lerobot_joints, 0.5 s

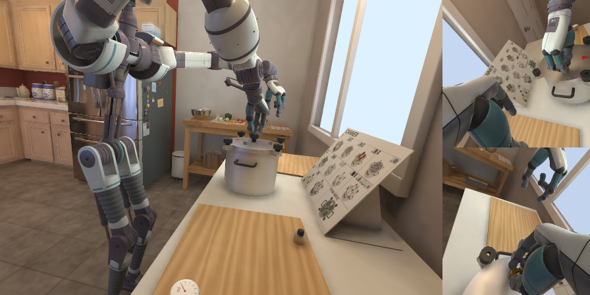R joints 127 27 -136 110 94 -21 20, 611 9 1074, -4 -5 -100, 52 85 -6, 5, tips 19 45 152, 34 74 154, 8 68 153. L joints 116 59 -113 101 108 -45 -18, 690 253 1150, -1 0 -100, -62 78 0, 37, tips 21 -19 154, 21 -97 155, 9 -55 93. Torso joints 561. Base. Camera 646 -895 1213, -18 96 -24, 98 20 8
{"right_j1.pos": 126.7, "right_j2.pos": 27.3, "right_j3.pos": -135.6, "right_j4.pos": 110.3, "right_j5.pos": 93.7, "right_j6.pos": -21.0, "right_j7.pos": 19.7, "right_grip.pos": 4, "right_thumb_x.pos": 19.4, "right_thumb_y.pos": 45.0, "right_thumb_z.pos": 152.4, "right_index_x.pos": 33.8, "right_index_y.pos": 73.7, "right_index_z.pos": 153.9, "right_middle_x.pos": 8.1, "right_middle_y.pos": 67.7, "right_middle_z.pos": 153.1, "left_j1.pos": 115.9, "left_j2.pos": 59.0, "left_j3.pos": -113.4, "left_j4.pos": 100.5, "left_j5.pos": 108.4, "left_j6.pos": -44.6, "left_j7.pos": -17.7, "left_grip.pos": 31, "left_thumb_x.pos": 21.2, "left_thumb_y.pos": -18.7, "left_thumb_z.pos": 153.6, "left_index_x.pos": 21.3, "left_index_y.pos": -96.7, "left_index_z.pos": 154.9, "left_middle_x.pos": 8.7, "left_middle_y.pos": -54.6, "left_middle_z.pos": 92.7, "t1.pos": 561.3, "forward.pos": 0.0, "left.pos": 0.0, "turn_left.pos": 0.0}

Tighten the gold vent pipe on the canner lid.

{"right_j1.pos": 118.6, "right_j2.pos": 30.9, "right_j3.pos": -123.2, "right_j4.pos": 116.1, "right_j5.pos": 60.8, "right_j6.pos": -45.9, "right_j7.pos": 71.8, "right_grip.pos": 0, "right_thumb_x.pos": 24.2, "right_thumb_y.pos": 57.0, "right_thumb_z.pos": 148.4, "right_index_x.pos": 32.8, "right_index_y.pos": 68.5, "right_index_z.pos": 152.3, "right_middle_x.pos": 9.1, "right_middle_y.pos": 65.6, "right_middle_z.pos": 152.1, "left_j1.pos": 115.8, "left_j2.pos": 59.2, "left_j3.pos": -113.3, "left_j4.pos": 100.4, "left_j5.pos": 108.6, "left_j6.pos": -44.6, "left_j7.pos": -18.1, "left_grip.pos": 31, "left_thumb_x.pos": 21.2, "left_thumb_y.pos": -18.8, "left_thumb_z.pos": 153.6, "left_index_x.pos": 21.3, "left_index_y.pos": -96.4, "left_index_z.pos": 154.9, "left_middle_x.pos": 8.7, "left_middle_y.pos": -54.3, "left_middle_z.pos": 92.5, "t1.pos": 561.3, "forward.pos": -0.1, "left.pos": 0.0, "turn_left.pos": 0.0}
